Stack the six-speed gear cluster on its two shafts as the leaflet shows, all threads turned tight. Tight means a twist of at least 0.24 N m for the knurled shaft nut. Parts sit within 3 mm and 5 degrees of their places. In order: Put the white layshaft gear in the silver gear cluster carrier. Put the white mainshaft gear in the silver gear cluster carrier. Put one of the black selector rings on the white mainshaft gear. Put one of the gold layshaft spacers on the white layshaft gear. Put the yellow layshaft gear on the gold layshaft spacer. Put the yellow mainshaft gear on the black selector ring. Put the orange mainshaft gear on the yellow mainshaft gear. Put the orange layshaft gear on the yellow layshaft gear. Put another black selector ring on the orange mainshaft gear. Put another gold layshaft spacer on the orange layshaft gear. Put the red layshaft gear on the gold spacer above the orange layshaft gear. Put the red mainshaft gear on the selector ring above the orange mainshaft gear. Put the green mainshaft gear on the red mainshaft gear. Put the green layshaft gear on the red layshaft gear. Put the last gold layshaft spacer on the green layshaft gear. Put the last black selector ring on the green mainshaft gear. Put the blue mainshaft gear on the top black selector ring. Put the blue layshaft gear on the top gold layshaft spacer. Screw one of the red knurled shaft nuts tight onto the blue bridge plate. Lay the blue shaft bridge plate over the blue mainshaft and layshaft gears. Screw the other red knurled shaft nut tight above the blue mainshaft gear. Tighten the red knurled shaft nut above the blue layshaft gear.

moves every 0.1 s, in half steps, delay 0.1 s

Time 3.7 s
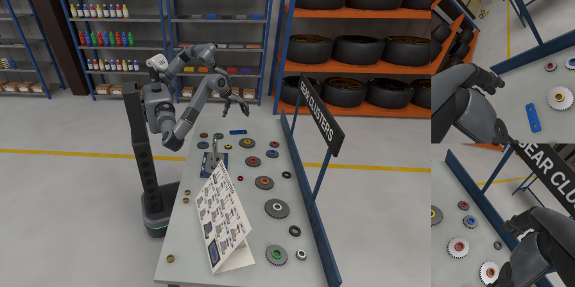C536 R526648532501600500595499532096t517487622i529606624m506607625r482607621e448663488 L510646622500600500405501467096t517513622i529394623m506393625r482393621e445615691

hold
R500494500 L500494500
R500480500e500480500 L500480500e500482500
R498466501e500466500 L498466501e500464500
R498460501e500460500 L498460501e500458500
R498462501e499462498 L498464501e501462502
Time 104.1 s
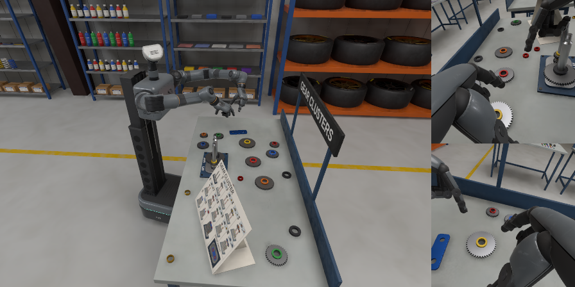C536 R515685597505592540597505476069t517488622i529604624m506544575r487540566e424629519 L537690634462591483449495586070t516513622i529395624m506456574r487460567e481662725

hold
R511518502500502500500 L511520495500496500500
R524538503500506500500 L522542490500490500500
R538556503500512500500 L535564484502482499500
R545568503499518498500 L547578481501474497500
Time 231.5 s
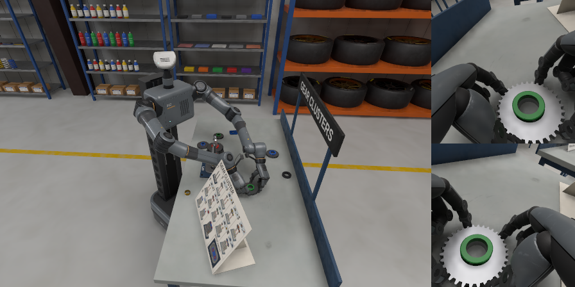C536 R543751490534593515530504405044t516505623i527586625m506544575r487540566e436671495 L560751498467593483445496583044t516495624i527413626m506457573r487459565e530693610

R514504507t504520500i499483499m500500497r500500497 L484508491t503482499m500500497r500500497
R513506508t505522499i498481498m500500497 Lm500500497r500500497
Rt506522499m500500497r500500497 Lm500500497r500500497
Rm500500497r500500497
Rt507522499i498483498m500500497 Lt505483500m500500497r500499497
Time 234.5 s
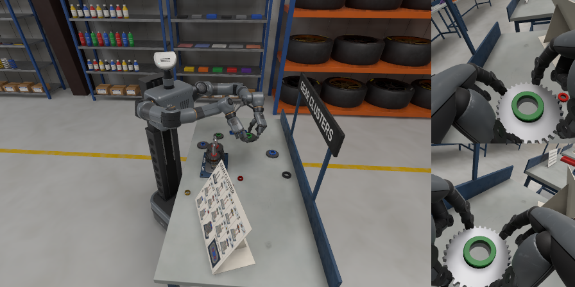C536 R540691542534593511522504403043t510506623i527586625m506545563r486543556e447640504 L557691549467593484450497586043t515493624i527412625m506456564r486458556e538667663

R504474560 L479478545501506502500t502483499
R504478545 L481484532501506502500
R504484528 L482490517
hold
hold
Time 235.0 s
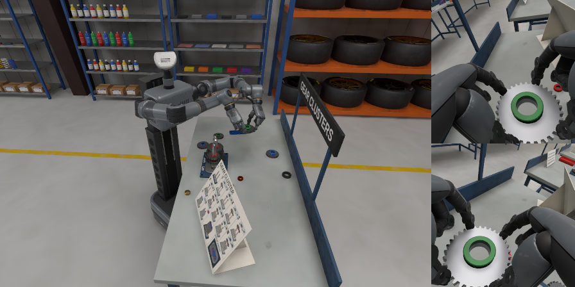C536 R539686555534593511521504402043t511506623i527586625m506545563r486543556e452638511 L556686561467593485451497587042t513492624i527412625m506456564r486458556e532659674

hold
B497500499
R507494507 B488500496
L482496498 B476500490
B464501484
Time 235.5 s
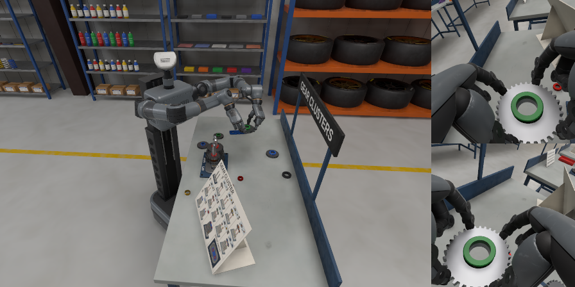C536 R539687555534593511521504402043t510506623i527586625m506545563r486543556e451638512 L555687562466593485451496587042t512492624i527412625m506456564r486458556e531659676

B453501479
B445501478
B441501477
R507494507 B438502475
B438502475
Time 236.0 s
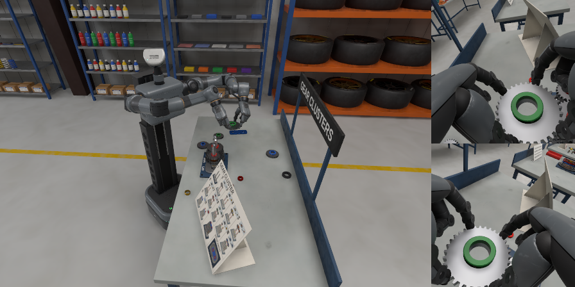C536 R515686566535593509514504401043t510506623i527586625m506545563r486543556e425638529 L532686571465593488457496590042t512492624i527412625m506456564r486458556e517659686

B442501478
B448501482
R511494505 B456501484
B466501487
B478500493
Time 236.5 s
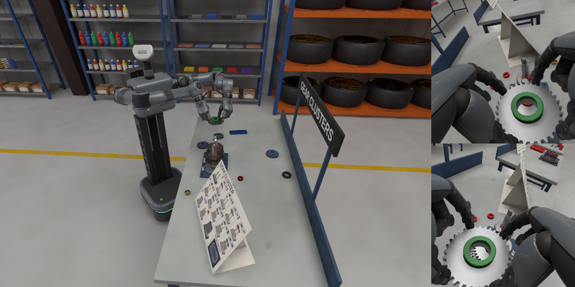C536 R489686580536593505505504400043t510506623i527586625m506545563r486543556e397638550 L507686584465593490465497594042t512492624i527412625m506456564r486458556e502659699

B491500498
hold
hold
hold
hold
